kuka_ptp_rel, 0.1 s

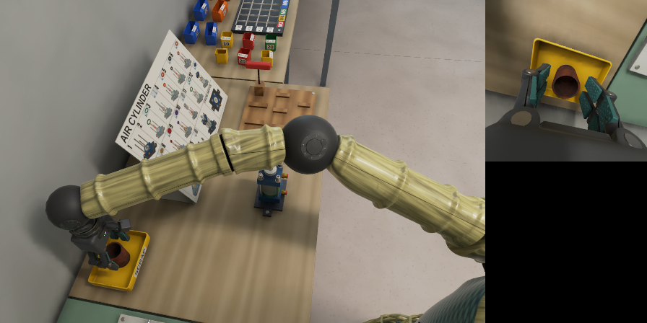R joints 115 -5 58 51 -49 -83 26, 897 184 70, 0 0 -100, -34 94 0, 64. Torso joints 452. Base. Camera 403 276 921, 33 -46 -83, -86 -51 -7

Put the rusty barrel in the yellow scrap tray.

PTP_REL {A1 0.35, A2 -0.12, A3 0.05, A4 -0.49, A5 0.28, A6 -0.54, A7 -0.27}
